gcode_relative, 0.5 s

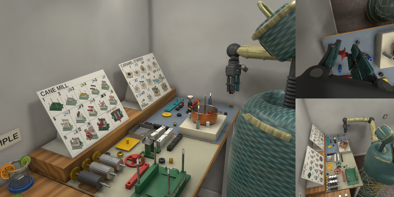R 647 -519 154, -8 0 -100, -1 100 1, 31. Base. Camera -284 712 632, 79 -51 -34, -55 -83 -3

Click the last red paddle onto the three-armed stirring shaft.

G91 G1 X-3.2 Y30.6 Z95.7 A0.1 B0.0 C5.7 S0.3
